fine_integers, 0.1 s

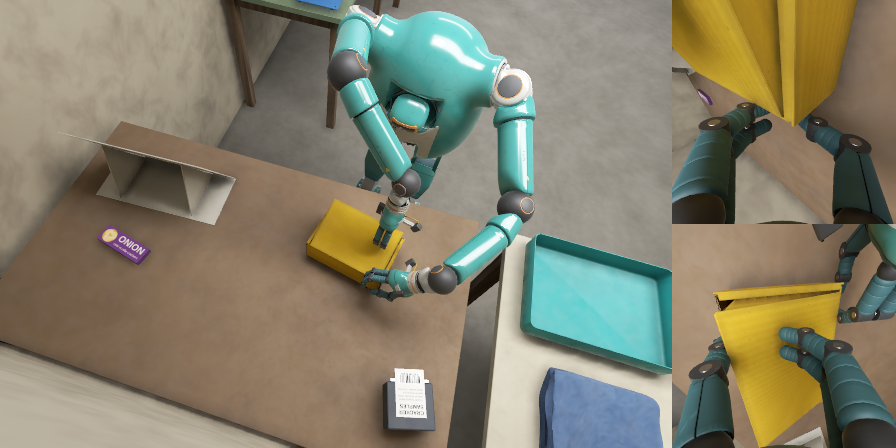R 500 95 129, 25 0 -97, 97 -3 25, 56, tips 0 -70 148, 12 3 143, -12 2 142. L 620 122 68, 16 -67 -73, 11 75 -66, 26, tips 0 22 145, 12 -21 147, -12 -21 146. Base. Camera 1024 154 1146, -44 -18 -88, -46 89 5
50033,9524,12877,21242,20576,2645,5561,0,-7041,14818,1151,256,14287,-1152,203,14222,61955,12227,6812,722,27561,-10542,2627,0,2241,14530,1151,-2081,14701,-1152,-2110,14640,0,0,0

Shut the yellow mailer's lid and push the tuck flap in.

49119,9498,11467,21721,21045,1760,4061,0,-6190,15108,1152,303,14339,-1152,428,14535,61824,12279,6403,789,27619,-10508,2463,0,2264,14550,1152,-1727,14562,-1151,-2034,14635,5,4,1
